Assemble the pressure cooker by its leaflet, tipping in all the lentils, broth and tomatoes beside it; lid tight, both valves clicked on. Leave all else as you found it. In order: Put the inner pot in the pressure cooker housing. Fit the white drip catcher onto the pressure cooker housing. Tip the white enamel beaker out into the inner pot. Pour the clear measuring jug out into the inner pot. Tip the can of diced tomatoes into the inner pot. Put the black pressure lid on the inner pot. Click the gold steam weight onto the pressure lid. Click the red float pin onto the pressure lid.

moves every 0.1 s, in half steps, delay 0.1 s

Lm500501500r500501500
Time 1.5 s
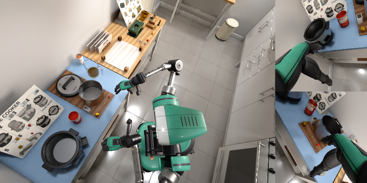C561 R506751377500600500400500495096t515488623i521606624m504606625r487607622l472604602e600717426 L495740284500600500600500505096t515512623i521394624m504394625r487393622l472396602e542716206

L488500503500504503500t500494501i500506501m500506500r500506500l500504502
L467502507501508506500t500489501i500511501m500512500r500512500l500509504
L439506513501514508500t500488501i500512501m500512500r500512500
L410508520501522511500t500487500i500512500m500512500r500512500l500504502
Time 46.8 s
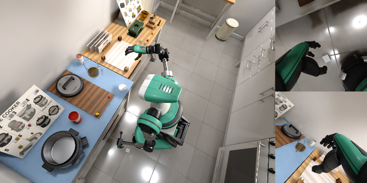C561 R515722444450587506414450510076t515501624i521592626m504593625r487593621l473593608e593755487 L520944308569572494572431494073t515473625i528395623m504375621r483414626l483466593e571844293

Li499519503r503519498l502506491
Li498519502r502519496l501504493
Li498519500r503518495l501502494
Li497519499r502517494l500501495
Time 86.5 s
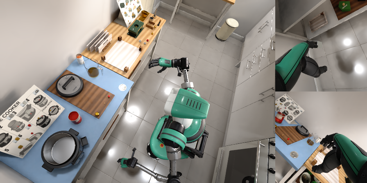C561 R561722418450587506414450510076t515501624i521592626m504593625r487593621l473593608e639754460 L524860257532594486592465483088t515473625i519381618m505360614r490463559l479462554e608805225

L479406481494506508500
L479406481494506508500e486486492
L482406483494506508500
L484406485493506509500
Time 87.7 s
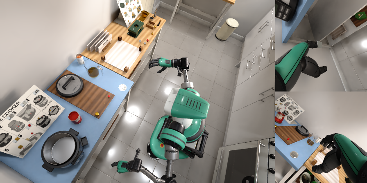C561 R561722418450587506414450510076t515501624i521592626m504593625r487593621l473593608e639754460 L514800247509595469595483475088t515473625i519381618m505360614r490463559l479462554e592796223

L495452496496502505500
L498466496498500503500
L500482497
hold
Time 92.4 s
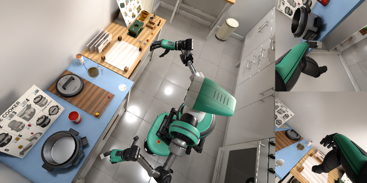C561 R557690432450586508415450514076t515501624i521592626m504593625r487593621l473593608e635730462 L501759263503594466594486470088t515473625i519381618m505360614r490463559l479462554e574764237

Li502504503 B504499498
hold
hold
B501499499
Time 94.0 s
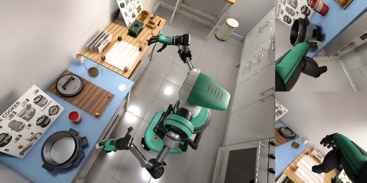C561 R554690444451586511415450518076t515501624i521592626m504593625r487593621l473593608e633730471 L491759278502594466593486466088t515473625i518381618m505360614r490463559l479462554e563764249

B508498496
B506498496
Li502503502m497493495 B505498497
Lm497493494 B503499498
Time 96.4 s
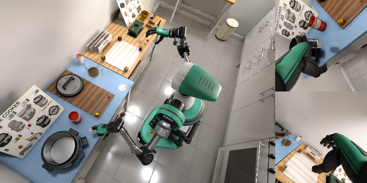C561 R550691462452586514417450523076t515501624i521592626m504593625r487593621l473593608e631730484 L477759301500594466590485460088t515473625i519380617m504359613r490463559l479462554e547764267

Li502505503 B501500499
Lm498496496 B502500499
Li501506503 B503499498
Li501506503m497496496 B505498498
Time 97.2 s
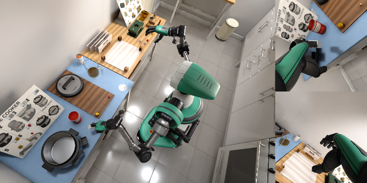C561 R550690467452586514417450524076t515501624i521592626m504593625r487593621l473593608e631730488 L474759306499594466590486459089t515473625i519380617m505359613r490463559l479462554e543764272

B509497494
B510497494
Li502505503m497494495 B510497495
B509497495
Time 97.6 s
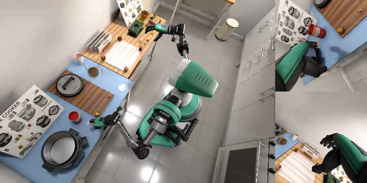C561 R549690472452586515417450526076t515501624i521592626m504593625r487593621l473593608e630730491 L470759312499594466589486457088t515473625i519381618m505361614r490463559l479462554e539764277

B509497495
B508497495
B507497496
B506498496
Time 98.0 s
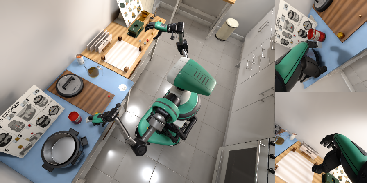C561 R548691476452586516418450527076t515501624i521592626m504593625r487593621l473593608e630730494 L468759318498594466589485456088t515473625i519380618m505360613r490463559l479462554e536764282

B505499497
B503499498
hold
hold
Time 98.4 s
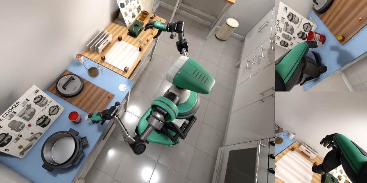C561 R548691478452586516418450527076t515501624i521592626m504593625r487593621l473593608e630730496 L466759320498594466588485455088t515473625i519380618m505360613r490463559l479462554e535764283

B502499499
B504499498
B505499498
B506498497
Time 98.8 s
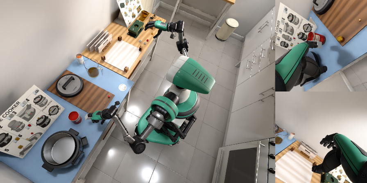C561 R548691480452586516418450528076t515501624i521592626m504593625r487593621l473593608e630730497 L465759322498594466588485455088t515473625i519380618m505360613r490463559l479462554e533764285

B507497496
B508497495
B509497495
Li501505502 B510497494
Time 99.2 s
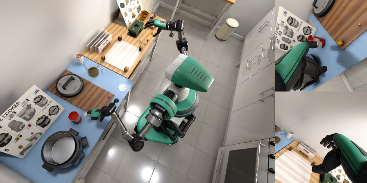C561 R548690483453586517419450529076t515501624i521592626m504593625r487593621l473593608e630730500 L463759327497594466587486454088t515473625i519380618m505360613r490463559l479462554e530764289

B510497494
B509497494
Li502503502m498494495 B509496495
Li502502501 B509497495
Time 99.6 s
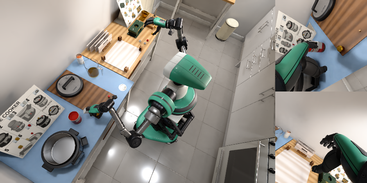C561 R547690489453586518419450530076t515501624i521592626m504593625r487593621l473593608e630730503 L460759334497594466587486452087t515473625i518381618m505361614r490463559l479462554e527764295

B508497495
Lm497494495 B507498496
B506498497
Lm497495496 B504499497
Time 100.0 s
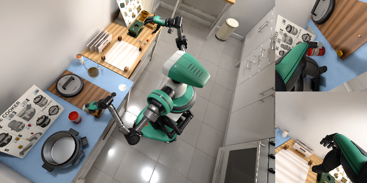C561 R547690493453586518419450531076t515501624i521592626m504593625r487593621l473593608e629730506 L457759339496594466586485451087t515473625i518381618m506362615r490463559l479462554e524764299

B503499498
hold
Lm497494495
B501499499
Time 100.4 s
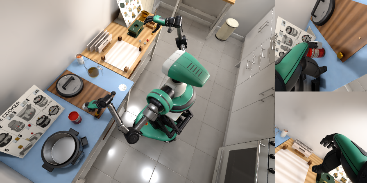C561 R547690493453586519419450531076t515501624i521592626m504593625r487593621l473593608e630730507 L457759340496594466586486451086t515473625i518382618m506362615r490463559l479462554e523764300

Li502501501m497495496 B504499498
B505498497
B506498496
Li501503502 B508497496
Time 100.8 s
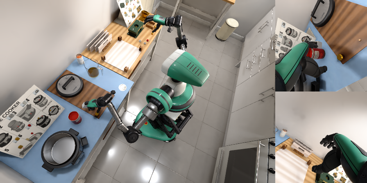C561 R547691496453586519420450532076t515501624i521592626m504593625r487593621l473593608e630730509 L456759344496594466585486450087t515473625i519381618m505361614r490463559l479462554e522764302

B509497496
B509497495
Li502503502 B509497494
B510497494
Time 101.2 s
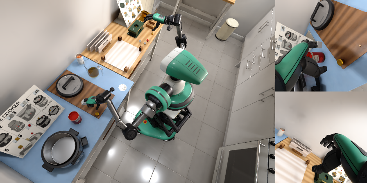C561 R547690500454586520420450533076t515501624i521592626m504593625r487593621l473593608e630730512 L453759349495594466585486449087t515473625i519381618m505361614r490463559l479462554e519764308

B510497495
B509497495
B508497495
B508497495
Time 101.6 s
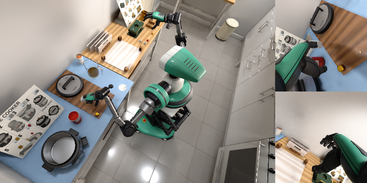C561 R546691505454586520421450535076t515501624i521592626m504593625r487593621l473593608e630730515 L451759355495594466584485447087t515473625i519381618m505361614r490463559l479462554e515764313

B507497496
Lm498496497 B505498497
B504499498
hold
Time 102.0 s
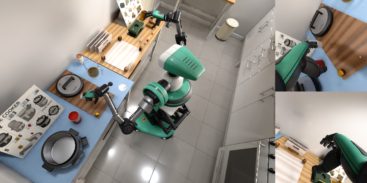C561 R547690508454586521421450535076t515501624i521592626m504593625r487593621l473593608e630730518 L449759359495594466583486447088t515473625i519381618m505360614r490463559l479462554e513764316

B501500499
B501499499
B502499499
B504499498
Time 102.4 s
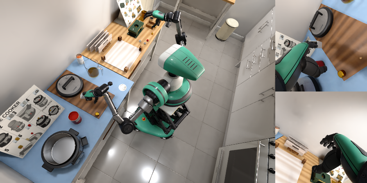C561 R547690509454586521421450536076t515501624i521592626m504593625r487593621l473593608e630730518 L449759360494594466583486446088t515473625i519381618m505360614r490463559l479462554e513764317

B506498497
B507498496
Lm498497497 B507498495
B508497495
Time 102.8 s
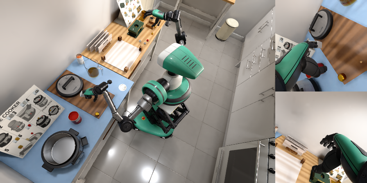C561 R547691512455586521422450536076t515501624i521592626m504593625r487593621l473593608e630730520 L447759365494594466583486445088t515473625i519381618m505361614r490463559l479462554e511764321

B509496495
Lm498496497 B510497494
B510497494
Li501504502 B510497495
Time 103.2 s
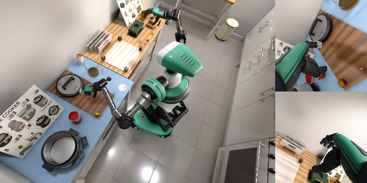C561 R547691518455586522422450538076t515501624i521592626m504593625r487593621l473593608e630730524 L444759372493594466582485444088t515473625i519381618m505361614r490463559l479462554e508764326

B509497495
B508497495
B507497496
B506498496
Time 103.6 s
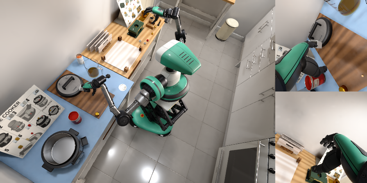C561 R547690522455586523423450539076t515501624i521592626m504593625r487593621l473593608e630730527 L443759378493594466581486443087t515473625i519381618m505360614r490463559l479462554e505764331

B505498497
B504499498
hold
Li501504502 B501500499
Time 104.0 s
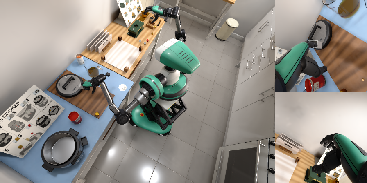C561 R547691524455586523423450539076t515501624i521592626m504593625r487593621l473593608e630730529 L442759380493594466580485442087t515473625i519381618m505360614r490463559l479462554e504764333

B503499499
B504498498
Li501504501
hold
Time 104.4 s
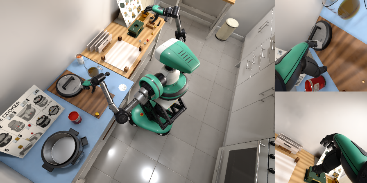C561 R547691526455587523423450540076t515501624i521592626m504593625r487593621l473593608e631730530 L441759382493594466580485442087t515473625i519382618m505360614r490463559l479462554e503764335

hold
hold
hold
hold
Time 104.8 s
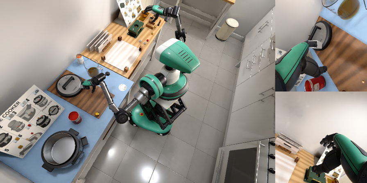C561 R547690525455586523423450540076t515501624i521592626m504593625r487593621l473593608e631730530 L442759381493594466580486442087t515473625i519382617m505360614r490463559l479462554e503764335

Li501504501
hold
hold
Lm499496497
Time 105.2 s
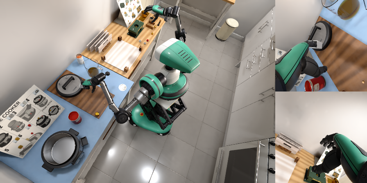C561 R547690525455586523423450540076t515501624i521592626m504593625r487593621l473593608e631730530 L442759382493594466580486442086t515473625i519383617m505360614r490463559l479462554e503764335

L501502498501500498500i501504501
L506510489502500491500e506498492
L509518479504500485500e512496484
L514528470506500479500m499497497e519496479
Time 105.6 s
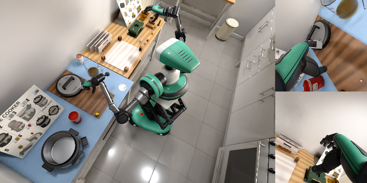C561 R547690525455586523423450540076t515501624i521592626m504593625r487593621l473593608e630730530 L443761379498595468579482442087t515473625i520383616m505360614r490463559l479462554e505764333

L517534462507500472500i501504501e523494477
L518536458508500471500e524492476
L518538458508500471500m499496497e524490476
L517540462508500471500i500504501e522492479
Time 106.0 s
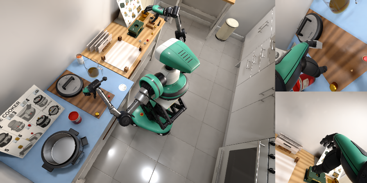C561 R547691525455586523423450540076t515501624i521592626m504593625r487593621l473593608e631730530 L447769371518595473574469440086t515473625i520384616m505360613r490463559l479462554e510763328

L516536467507500475500e519492482
L512536476504500483500e519492482
L506534487503500490500i501504501m499496497e517492485
L502530494e512496492
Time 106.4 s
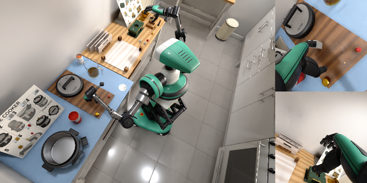C561 R547690525455586523423450540076t515501624i521592626m504593625r487593621l473593608e630730530 L450777366532592477569461439086t515473625i519384615m505360613r490463559l479462554e514761324

L501524498i501505501
L501514498i501505501
L500504500
Li500504501m499495496
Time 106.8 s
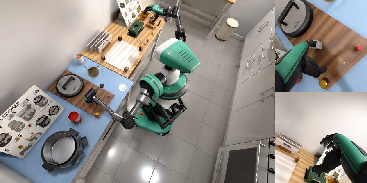C561 R547690525455586523423450540076t515501624i521592626m504593625r487593621l473593608e631730530 L450781365532592477569461439086t515473625i520385615m505360614r490463559l479462554e516762324

Li500505501
hold
Li501505501
Li501505501m498495496
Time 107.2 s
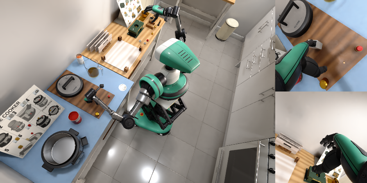C561 R547690525455586523423450540076t515501624i521592626m504593625r487593621l473593608e631730530 L450781366532592477569461439086t515473625i519385614m506360613r490463559l479462554e516762324

L501500498i501505501
L502504497503498502500i501505501m498494495
L504508495508498506500i501505501
L504508495511500506500i501505501
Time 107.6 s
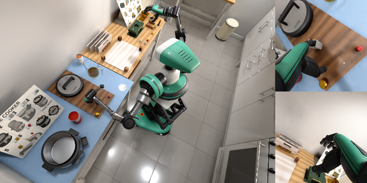C561 R547690525455586523423450540076t515501624i521592626m504593625r487593621l473593608e631730530 L451782365530594481570465438086t515473625i519385613m506360613r490463559l479462554e518764324

L503508492511500506500i501506501
L502510494508500506500i501506501m498494495
L504510495508500506500
L500498500500500500500i501506501m498494494
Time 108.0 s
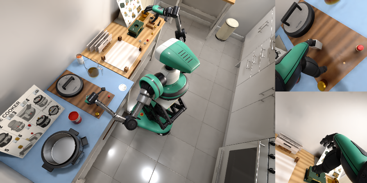C561 R547690525455586523423450540076t515501624i521592626m504593625r487593621l473593608e631729530 L451784364526596486572472436086t515473625i519385612m506359613r490463559l479462554e522768323

Lm498493494
hold
hold
Li501507501m497493494
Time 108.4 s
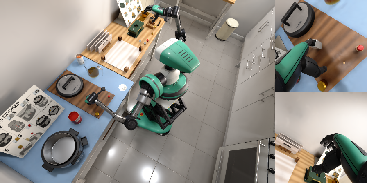C561 R547690525455586523423450540076t515501624i521592626m504593625r487593621l473593608e631730530 L451783364527595485571470437086t515473625i519385611m506359612r490463559l479462554e521767323

hold
hold
hold
Li500501500m498495496
Li502492497
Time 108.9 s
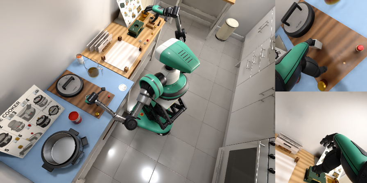C561 R547690525455586523423450540076t515501624i521592626m504593625r487593621l473593608e631730530 L451783365527595485571470437086t515473625i519385610m506359612r490463559l479462554e521767323

Li504504504
Li507504504
Li507504505m498498498
Li506504504m497496496
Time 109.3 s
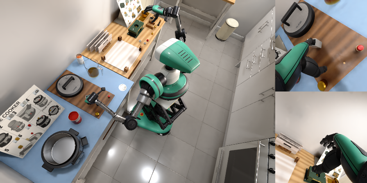C561 R547690525455586523423450540076t515501624i521592626m504593625r487593621l473593608e631730530 L451783365527595485571470437089t515473625i524381611m507357611r490463559l479462554e521767323

Li503504504
Li501504504m497495496
Li498504504
Li497504503m497496496
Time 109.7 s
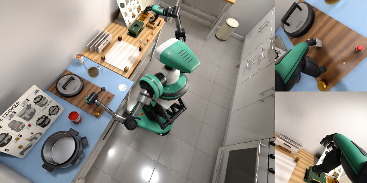C561 R547690525455586523423450540076t515501624i521592626m504593625r487593621l473593608e631730530 L451783365527595485571470437090t515473625i524379613m507356611r490463559l479462554e521767323

Li496504503
Li498504503m498496496
Li500504504
Li503503503
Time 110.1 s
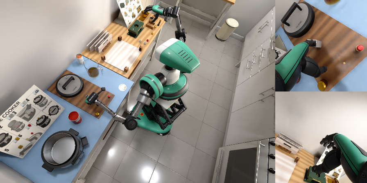C561 R547690525455586523423450540076t515501624i521592626m504593625r487593621l473593608e631729530 L451783365527595485571470437090t515473625i519380615m506356610r490463559l479462554e521767323

Li506501502
Li503494496m497495496
Li503493496m494497498
Li502496496m492499500
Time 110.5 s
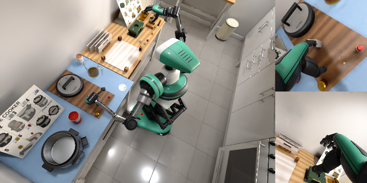C561 R547690525455586523423450540076t515501624i521592626m504593625r487593621l473593608e631730530 L451783364527595485571470437094t515473625i522375613m506354608r490463559l479462554e521767323

Li501496496m492502502
Li501496496m495504504
Li500495495m499505504
Li500494494m505503502
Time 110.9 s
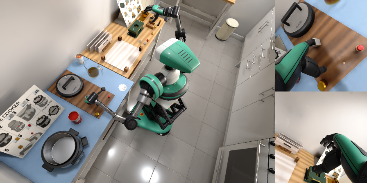C561 R547690525455586523423450540076t515501624i521592626m504593625r487593621l473593608e631730530 L451783364527595485571470437095t515473625i522368606m499358612r490463559l479462554e521767323

Li499496497m507500499
Li500502503m504498498
Li501503504m501498498
Li502504504
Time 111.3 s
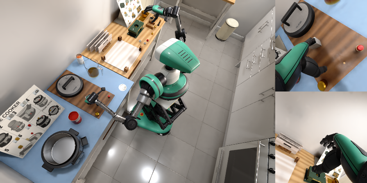C561 R547690525455586523423450540076t515501624i521592626m504593625r487593621l473593608e631730530 L451783365527595485571470437096t515473625i522367606m505357612r490463559l479462554e521767323

Li502504504m500499499
Li501504504
hold
Li500499500
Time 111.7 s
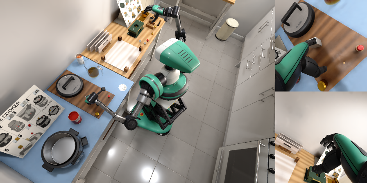C561 R547690525455586523423450540076t515501624i521592626m504593625r487593621l473593608e631730530 L451783365527595485571470437095t515473625i524371610m505357611r490463559l479462554e521767323

hold
L500498500i500498499
L500488500i500499499
L500478500
